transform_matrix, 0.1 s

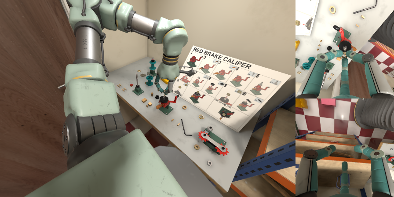R 328 -362 234, 0 0 -100, 26 96 0, 55, tips 0 -35 147, 30 18 147, -31 18 147. L 367 342 152, 0 1 -100, -36 -93 -1, 12, tips 0 13 146, 13 -7 146, -13 -7 146. Base. Head 55 46. Camera 71 65 505, 40 57 -72, 82 -57 0
right matrix: -0.965 0.263 0.001 0.328 0.263 0.965 -0.001 -0.362 -0.001 -0.001 -1.000 0.234; gripper: 0.055; thumb: 0.000 -0.035 0.147; index: 0.030 0.018 0.147; middle: -0.031 0.018 0.147
left matrix: 0.933 -0.359 -0.004 0.367 -0.359 -0.933 0.008 0.342 -0.007 -0.006 -1.000 0.152; gripper: 0.012; thumb: 0.000 0.013 0.146; index: 0.013 -0.007 0.146; middle: -0.013 -0.007 0.146
base: 0.000 0.000 0.000
head: 0.960 0.800

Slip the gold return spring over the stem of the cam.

right matrix: -0.965 0.263 0.001 0.328 0.263 0.965 -0.002 -0.361 -0.001 -0.002 -1.000 0.235; index: 0.030 0.019 0.147; middle: -0.031 0.018 0.146
left matrix: 0.933 -0.361 -0.004 0.367 -0.361 -0.933 -0.001 0.340 -0.003 0.002 -1.000 0.140; gripper: 0.000; thumb: 0.000 0.007 0.143; index: 0.005 -0.002 0.143; middle: -0.005 -0.002 0.142
head: 0.957 0.800
